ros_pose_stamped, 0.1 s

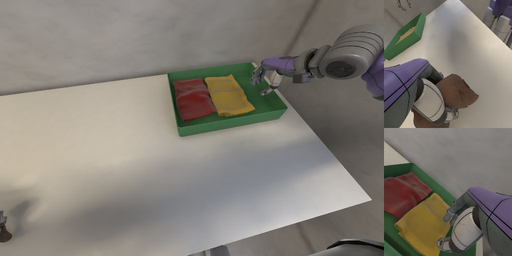R 482 -318 178, 17 3 -99, 97 18 17, 32, tips 15 23 124, 21 70 126, 4 71 125, -13 71 122. L 243 497 54, 0 0 -100, -23 97 0, 25, tips 15 -26 124, 21 -65 125, 4 -67 125, -13 -61 122. Base. Head -12 56. Camera 161 -15 485, 55 -12 -83, -21 -98 0
right_pose: {position: {x: 0.4825, y: -0.3184, z: 0.1776}, orientation: {x: 0.639, y: 0.765, z: 0.065, w: 0.057}}
right_gripper: {position: 0.0320}
right_thumb: {thumb_x: 0.0149, thumb_y: 0.0234, thumb_z: 0.1243}
right_index: {index_x: 0.0210, index_y: 0.0702, index_z: 0.1255}
right_middle: {middle_x: 0.0041, middle_y: 0.0706, middle_z: 0.1254}
right_ring: {ring_x: -0.0128, ring_y: 0.0712, ring_z: 0.1219}
left_pose: {position: {x: 0.2427, y: 0.4973, z: 0.0540}, orientation: {x: -0.114, y: 0.994, z: 0.000, w: 0.001}}
left_gripper: {position: 0.0250}
left_thumb: {thumb_x: 0.0153, thumb_y: -0.0257, thumb_z: 0.1243}
left_index: {index_x: 0.0205, index_y: -0.0649, index_z: 0.1255}
left_middle: {middle_x: 0.0038, middle_y: -0.0666, middle_z: 0.1255}
left_ring: {ring_x: -0.0128, ring_y: -0.0611, ring_z: 0.1217}
base: {forward: 0.0000, left: 0.0000, turn_left: 0.000}
head: {pan: -0.209, tilt: 0.976}

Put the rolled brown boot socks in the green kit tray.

right_gripper: {position: 0.0314}
right_thumb: {thumb_x: 0.0155, thumb_y: 0.0236, thumb_z: 0.1246}
right_index: {index_x: 0.0210, index_y: 0.0701, index_z: 0.1255}
right_ring: {ring_x: -0.0127, ring_y: 0.0713, ring_z: 0.1219}
left_pose: {position: {x: 0.2427, y: 0.4973, z: 0.0580}, orientation: {x: -0.113, y: 0.994, z: 0.000, w: 0.001}}
left_gripper: {position: 0.0231}
left_thumb: {thumb_x: 0.0152, thumb_y: -0.0271, thumb_z: 0.1241}
left_index: {index_x: 0.0205, index_y: -0.0641, index_z: 0.1253}
left_middle: {middle_x: 0.0038, middle_y: -0.0664, middle_z: 0.1255}
left_ring: {ring_x: -0.0127, ring_y: -0.0603, ring_z: 0.1215}
base: {forward: 0.0000, left: -0.0001, turn_left: 0.000}
